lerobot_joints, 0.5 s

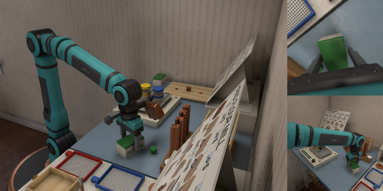R joints 33 -3 109 0 73 -82, 529 -305 39, 0 0 -100, -75 66 0, 75. Base. Camera 674 -1053 616, -10 89 -44, 99 11 -2
{"j1.pos": 33.0, "j2.pos": -2.8, "j3.pos": 109.1, "j4.pos": -0.1, "j5.pos": 73.4, "j6.pos": -81.8, "grip.pos": 68, "forward.pos": 0.0, "left.pos": 0.0, "turn_left.pos": 0.0}

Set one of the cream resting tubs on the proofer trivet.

{"j1.pos": 33.1, "j2.pos": -2.8, "j3.pos": 108.8, "j4.pos": -0.1, "j5.pos": 74.0, "j6.pos": -81.9, "grip.pos": 43, "forward.pos": 0.0, "left.pos": 0.0, "turn_left.pos": 0.0}
